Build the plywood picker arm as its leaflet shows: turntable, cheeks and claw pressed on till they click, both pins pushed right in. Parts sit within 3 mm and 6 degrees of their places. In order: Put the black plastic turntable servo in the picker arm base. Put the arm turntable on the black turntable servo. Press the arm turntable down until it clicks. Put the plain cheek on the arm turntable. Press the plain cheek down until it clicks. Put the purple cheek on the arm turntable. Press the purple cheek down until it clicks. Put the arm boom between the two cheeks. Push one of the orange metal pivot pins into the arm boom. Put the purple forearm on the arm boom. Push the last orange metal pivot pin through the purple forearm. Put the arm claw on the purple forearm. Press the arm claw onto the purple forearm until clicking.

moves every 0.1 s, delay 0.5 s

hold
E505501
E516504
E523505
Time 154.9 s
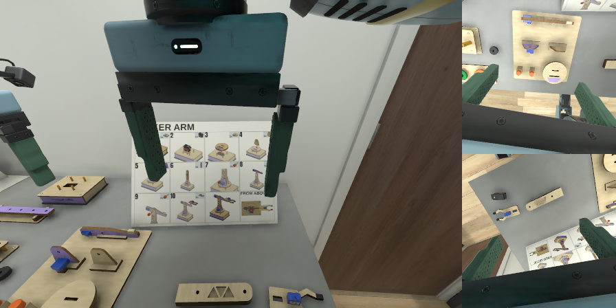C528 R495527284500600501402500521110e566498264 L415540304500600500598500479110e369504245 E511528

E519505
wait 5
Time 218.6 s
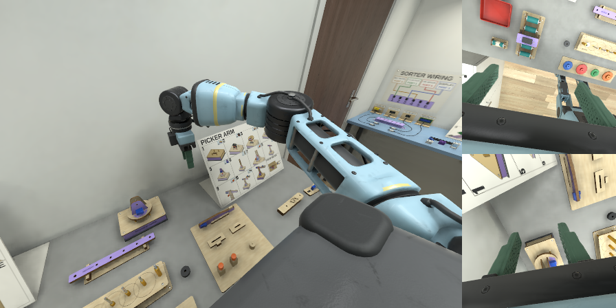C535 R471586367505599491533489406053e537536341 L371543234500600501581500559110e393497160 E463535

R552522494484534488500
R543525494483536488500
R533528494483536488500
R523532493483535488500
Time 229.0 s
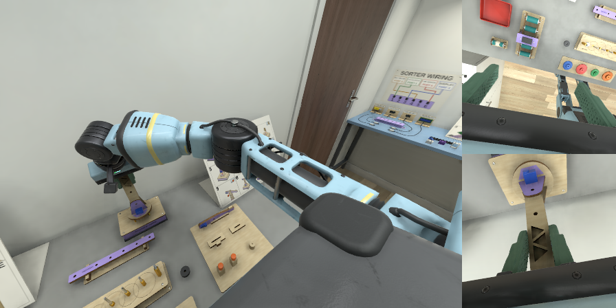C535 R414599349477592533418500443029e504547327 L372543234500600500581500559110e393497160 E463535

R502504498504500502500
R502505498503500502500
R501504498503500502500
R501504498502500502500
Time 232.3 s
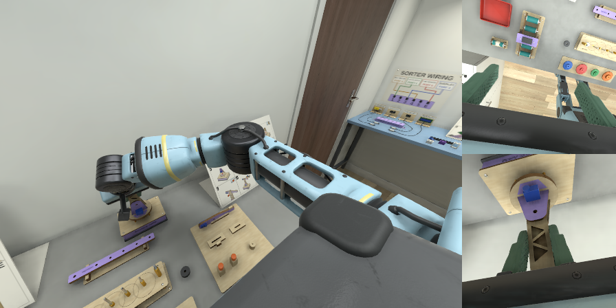C535 R416611346469585543418499443029e509552330 L372543234500600500581500559110e393497160 E463535

R503491496
R507485492500499499500
R513480487500495497500
R521480484501488494500
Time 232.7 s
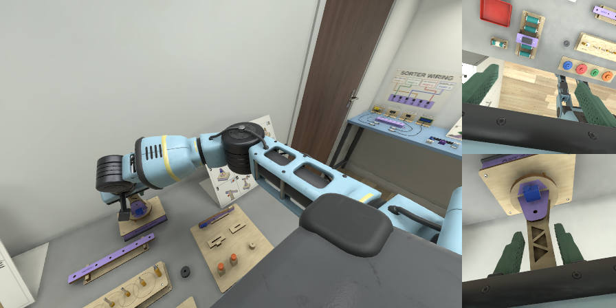C535 R416611346469585543418499443044e509552330 L372543234500600500581500559110e393497160 E463535

R530487482501477488500
R536497482501468483488e526485512
R539504484501463480500e525487510
R538508486501462480500e523492509
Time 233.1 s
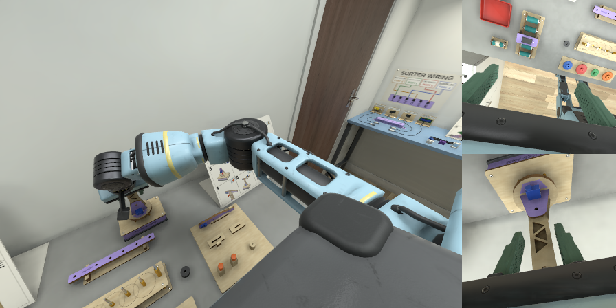C535 R421603342469586542422502438044e512549332 L372543234500600500581500559110e393497160 E463535

R537509486500462482500e522496508
R538510486499461483500e523498508
R538508487498460485500e523498507
R538510486497460486500e523500506
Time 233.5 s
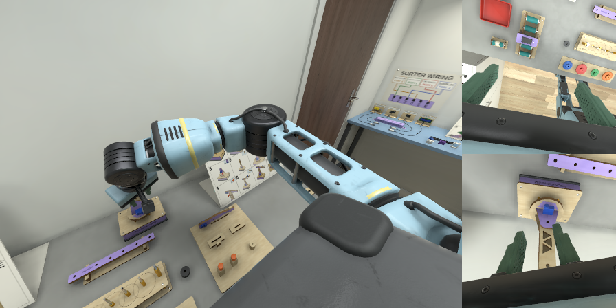C535 R436603334475592530462519409032e522543337 L371543234500600501581500559110e393497160 E463535

R537508486496460488500e523501505
R536508486495460489500e523503505
R537510486494460490500e523505504
R537508486493460492500e524505503
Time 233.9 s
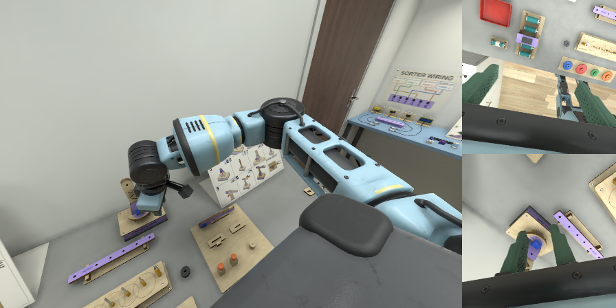C535 R453607328484597517526520405032e533541340 L372543234500600500581500559110e393497160 E463535

R536507486492459494500e525505503
R537509486491459496500e526508503
R536508487490460497500e526509502
R536507486488460498500e525509500
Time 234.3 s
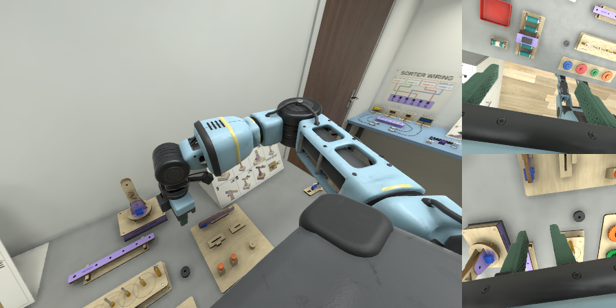C535 R467610322493600504573508432032e544542343 L372543234500600500581500559110e393497160 E463535

R536509486487460499500e524510499
R536514486488461500500e521512499
R533523487489465500500e515515499
R526527489491474500500
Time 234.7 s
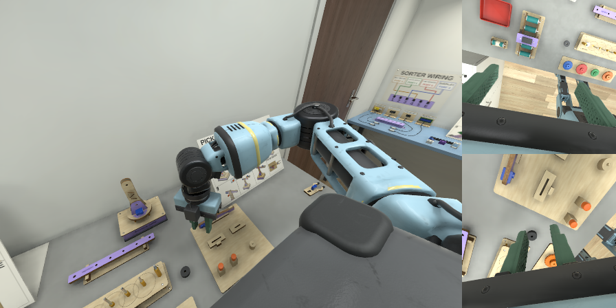C535 R485614315503599488600496495032e555545344 L372542234500600500581500559110e393497160 E463535

R514523493496486500500
R504515496
R500507498
R500502500
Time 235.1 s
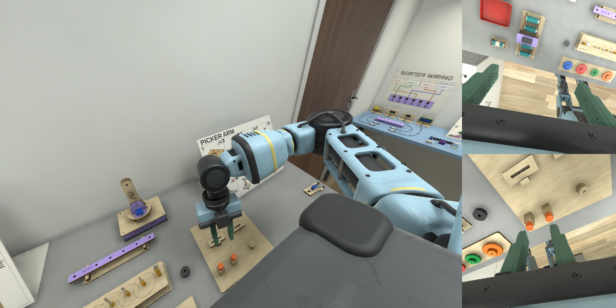C535 R500622309514596475587500548032e564551343 L372543234500600500581500559110e393497160 E463535

hold
hold
hold
hold
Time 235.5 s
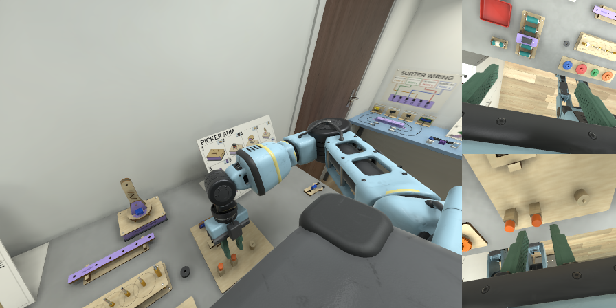C535 R502628308516595475584501555032e565555343 L372543234500600500581500559110e393497160 E463535

R499500500
hold
R499500499
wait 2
R499504499
R499510499501499500500
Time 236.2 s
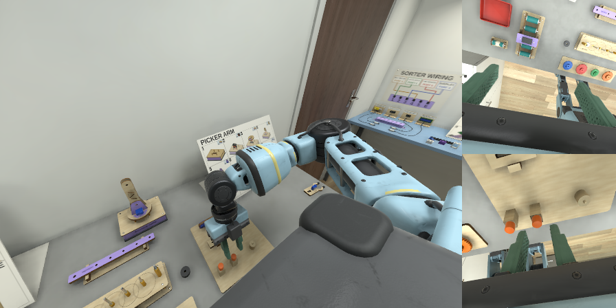C535 R502628308516595475584500555032e565555343 L372543234500600500581500559110e393497160 E463535

R500513498
R501514498
R501512499
R500508499
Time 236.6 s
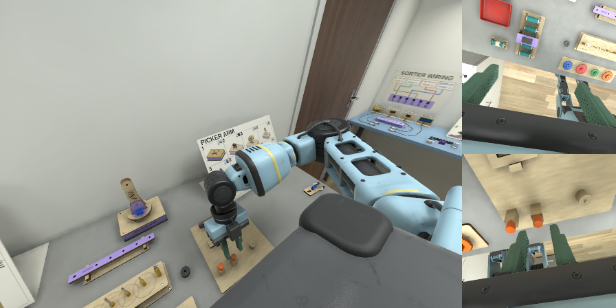C535 R502629307516595475584500555032e564555343 L372543234500600500581500559110e393497160 E463535

hold
hold
R501500500500500500468
hold
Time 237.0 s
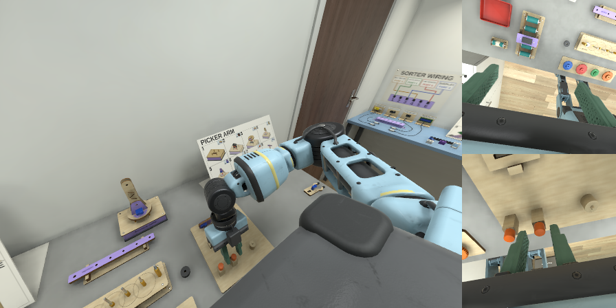C535 R502635307516596476583500555032e563558343 L372543234500600500581500559110e393497160 E463535

R500500500
hold
hold
hold
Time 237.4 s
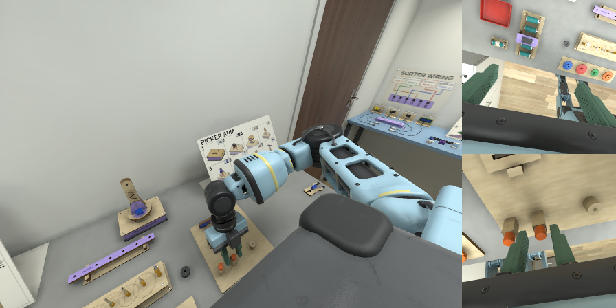C535 R502635307516596476583500555026e563559343 L372543234500600500581500559110e393497160 E463535

R500492500
R500483500
R500474500e502485500
R497470502501500501500e500482500
R480478510509500506500
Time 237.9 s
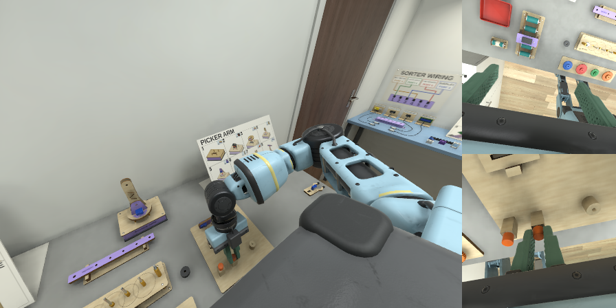C535 R502635307517596476583500555014e563559343 L372543234500600500581500559110e393497160 E463535

R462492518517500511500
R448503524523499516500
R439509527527499519500
R436508525528500520500e457503498
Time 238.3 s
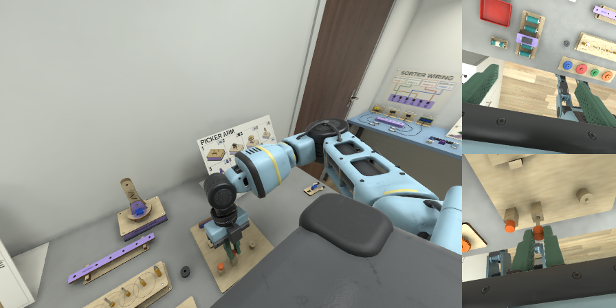C535 R502625307515596477583500555014e564553343 L372543234500600501581500559110e393497160 E463535

R435503522528500520500
R434497518528499520500
R434493515529499521500
R436491514532500522500
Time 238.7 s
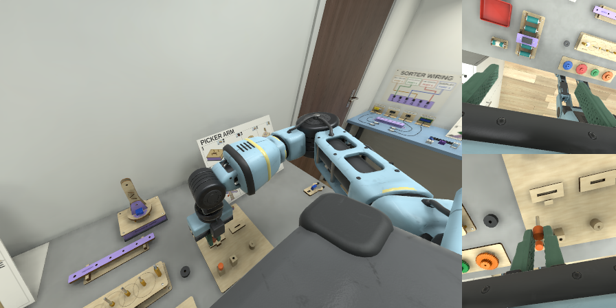C535 R477625318491599514583500556014e552552344 L372543234500600500581500559110e393497160 E463535

R439491513533500523500
R445493512532499523500
R454494513528499520500
R470496513518499513500
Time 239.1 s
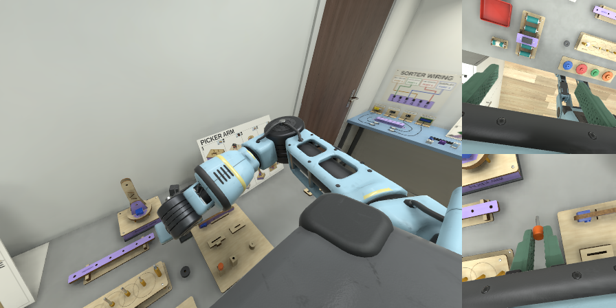C535 R448623326463577553582500557014e531555340 L372543234500600500581500559110e393497160 E463535

R484498513e491502494
R494500508
R499501503
hold
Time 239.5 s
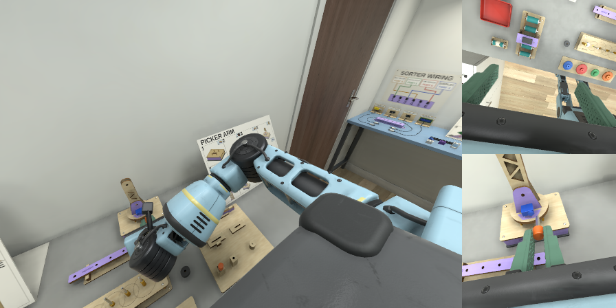C535 R428620331447538576582500557014e512564331 L372543234500600500581500559110e393497160 E463535

hold
R500500501
R499500502
R497500504
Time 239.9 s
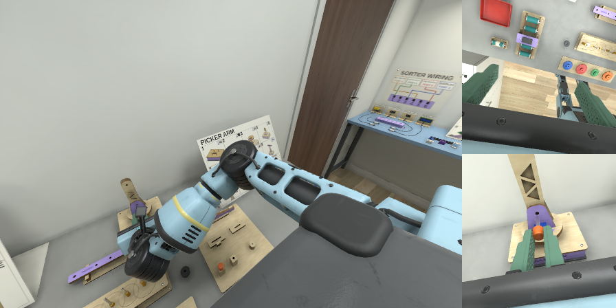C535 R423619334445531578582501558014e509564329 L372543234500600500581500559110e393497160 E463535

R497500504
R497500503
R498500503
R498500502
R499500502
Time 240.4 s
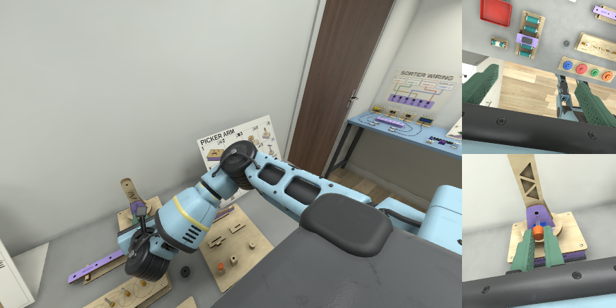C535 R423619335445530578582500557014e509564329 L372543234500600500581500559110e393497160 E463535

R499500502
R498501503
hold
R499502503
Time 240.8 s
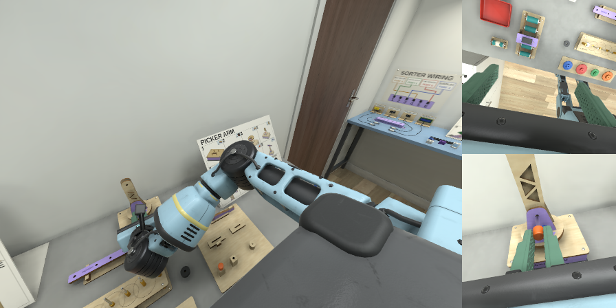C535 R422619337445530578582500558014e509564329 L372543234500600500581500559110e393497160 E463535

R498501504
hold
R498501504
hold
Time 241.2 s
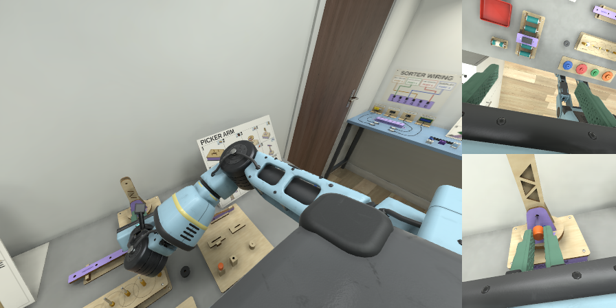C535 R422619337445530578582500558014e509564329 L372543234500600500581500559110e393497160 E463535

hold
hold
R499501501
R501501499
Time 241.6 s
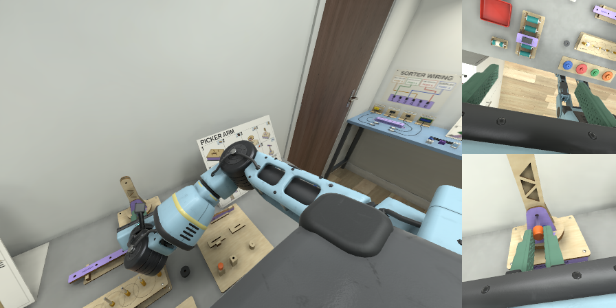C535 R421619338445530578582500558014e509564329 L372543234500600500581500559110e393497160 E463535

R502500498
R502499497
hold
R500499500
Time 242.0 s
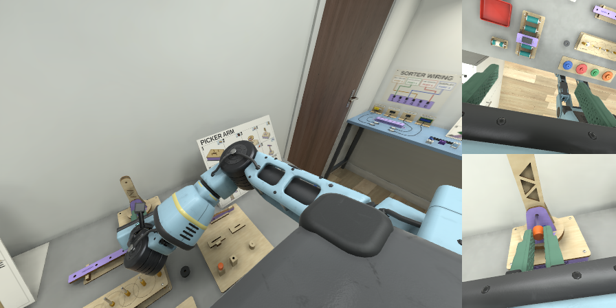C535 R421619337445530578582500558014e509564329 L372543234500600500581500559110e393497160 E463535

R499499502
R498499502
R499500502
R499500501
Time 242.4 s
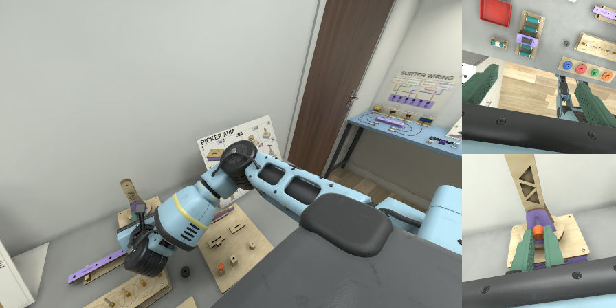C535 R422619336445531578582500558014e509564329 L372543234500600500581500559110e393497160 E463535

R499500501
R499500501
R499500501
R499500501
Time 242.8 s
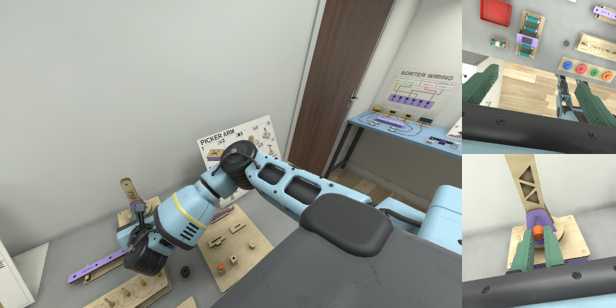C535 R422619337445531578582500558014e509564329 L372543234500600500581500559110e393497160 E463535

hold
hold
R500500500
R499500502
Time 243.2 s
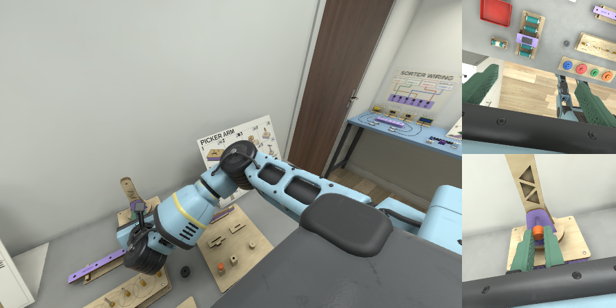C535 R421619338445531578582500558014e509564329 L372543234500600500581500559110e393497160 E463535

R497500504
R497500505
R497500504500500501500
R497500504
R497500504
R498500504
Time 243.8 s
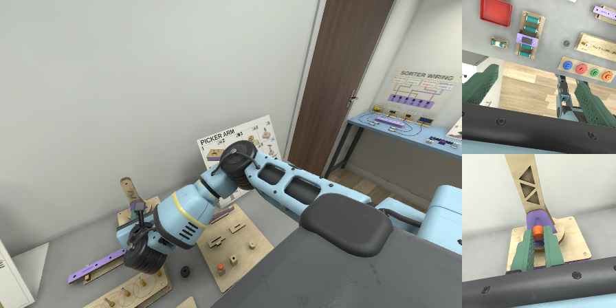C535 R420619339445531578582500558014e509564329 L372543234500600500581500559110e393497160 E463535

R498500504
R497500504
R497500505
hold
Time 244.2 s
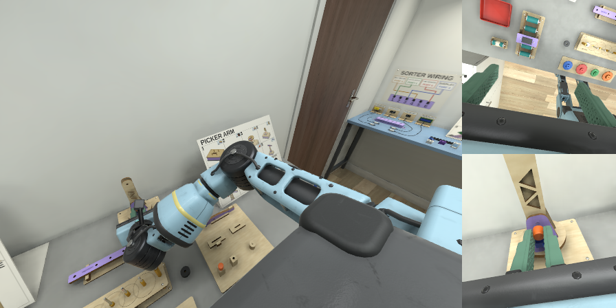C535 R419619341445530578582501558014e509564329 L372543234500600500581500559110e393497160 E463535

R499501501
R500501500
hold
hold
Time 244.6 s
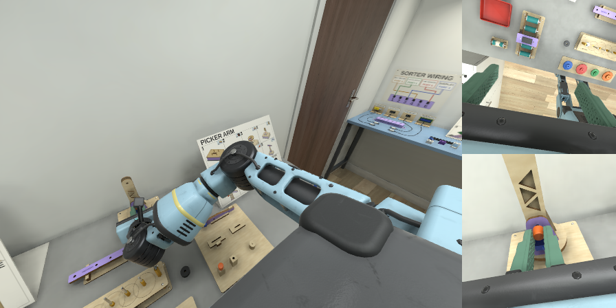C535 R418619342445530578582501558014e509564329 L372543234500600501581500559110e393497160 E463535

hold
hold
hold
R498500503
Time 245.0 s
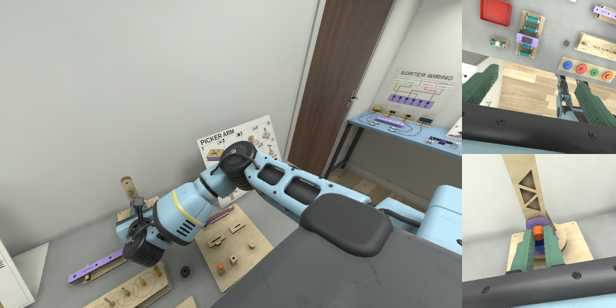C535 R419619342445530578582501558014e509564329 L372543234500600500581500559110e393497160 E463535

R497500505
R497500506
R498501504
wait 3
R499501503
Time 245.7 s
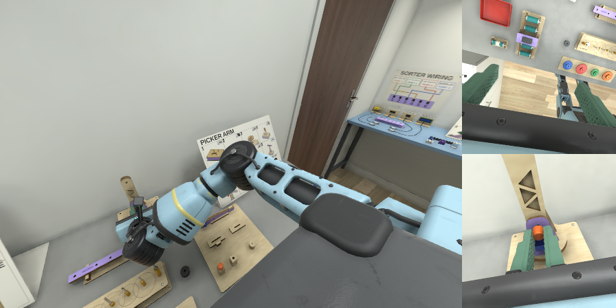C535 R418619343445530578582501558014e509564329 L372543234500600501581500559110e393497160 E463535

R500501501
R501500500
R500499502
R498499505
R497499506501501500500
hold
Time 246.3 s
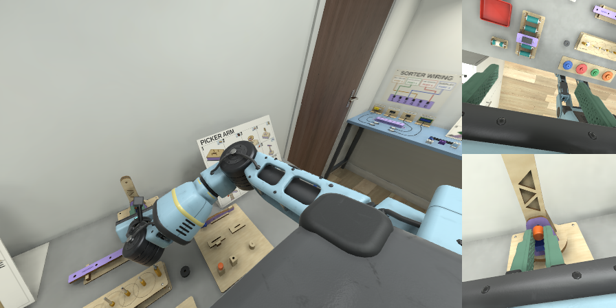C535 R418619342445530578582501558014e509564329 L372543234500600500581500559110e393497160 E463535

R500500499
hold
hold
hold
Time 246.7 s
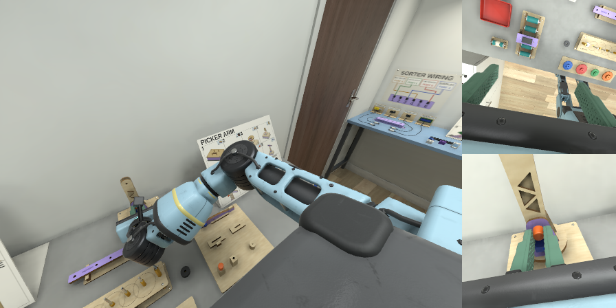C535 R418619343445531578582501557014e509564329 L372543234500600500581500559110e393497160 E463535

R500501500
hold
hold
hold
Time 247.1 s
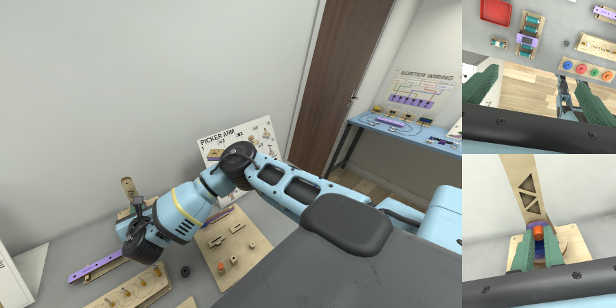C535 R418619343445530578582501557014e509565329 L372543234500600500581500559110e393497160 E463535

hold
R500500500500500500516
hold
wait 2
R502499497
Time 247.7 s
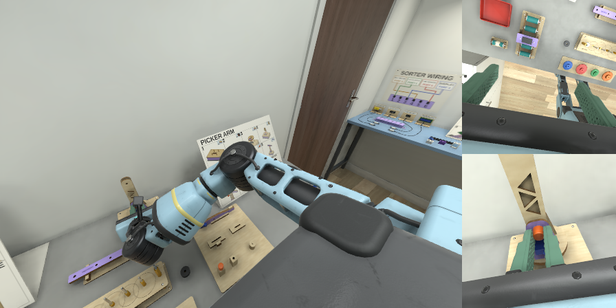C535 R418619343445530578582501557014e509565329 L372543234500600500581500559110e393497160 E463535

R506497492
R512494487499501500500
R519492482497503500500
R529494486490508502500
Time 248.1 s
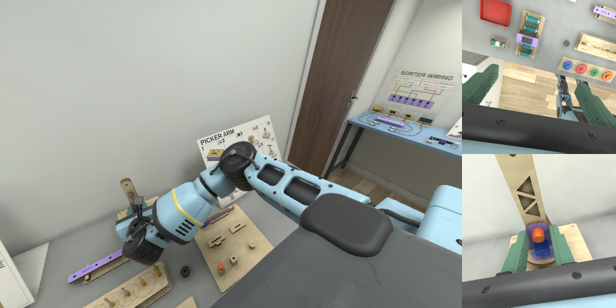C535 R418619343445530578582501557030e509565329 L372543234500600500581500559110e393497160 E463535

R541499495479515504500
R548504505472520505500e536501518
R549507511468522506500e542502518
R547508514467523506500
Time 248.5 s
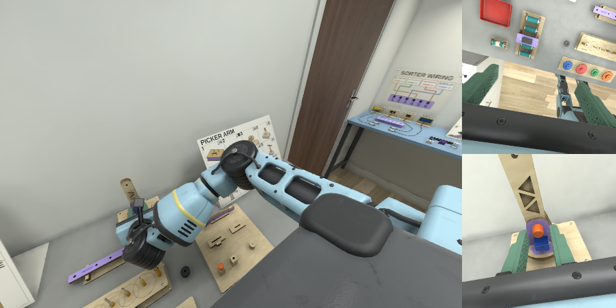C535 R423617337447531579583502556030e511564330 L372543234500600500581500559110e393497160 E463535

R547508514467524506500
R546507513466524506500
R545506512467523505500
R545505511467523505500
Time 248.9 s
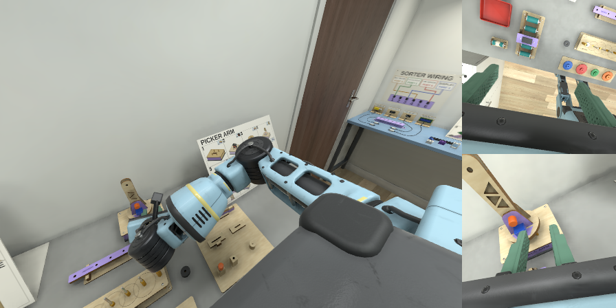C535 R440617337461554575592522532030e525564337 L372543234500600501581500559110e393497160 E463535

R544505511466524506500
R543504511467524506500
R542504510467523506500
R538510509469521506500e542500492
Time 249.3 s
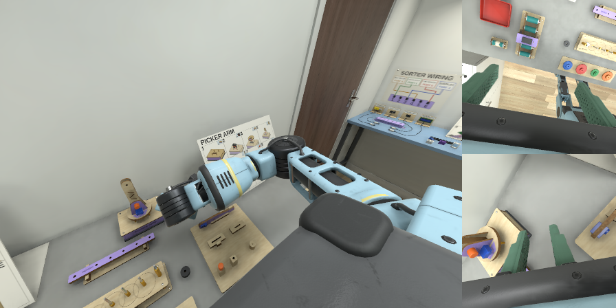C535 R463621344479586546591535476030e548566342 L372543234500600501581500559110e393497160 E463535

R530520507473518505500e531504491
R519524504481513503500
R507520501492506501500
R500515498498501500500
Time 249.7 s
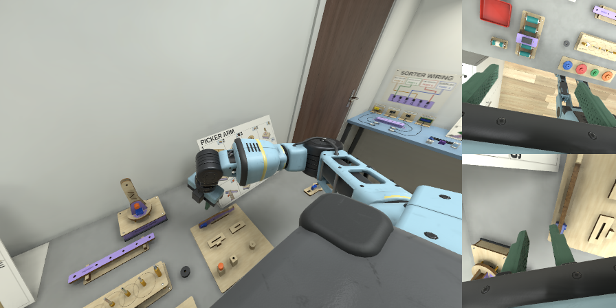C535 R480623348480597510574522437030e571567340 L372543234500600501581500559110e393497160 E463535

hold
hold
hold
hold
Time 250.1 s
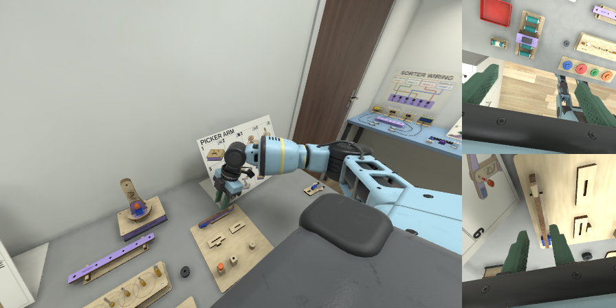C535 R491631351472594482555501417030e580570337 L372543234500600501581500559110e393497160 E463535

R501505500
R501510500500501500500
R501514499
R500514499
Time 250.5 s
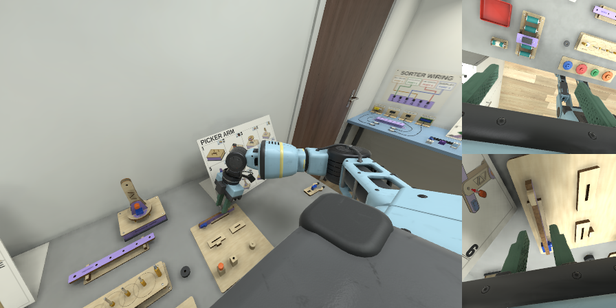C535 R491633350472594482555500417030e580571337 L372543234500600500581500559110e393497160 E463535

R499512499
R499508500
R499503500
hold
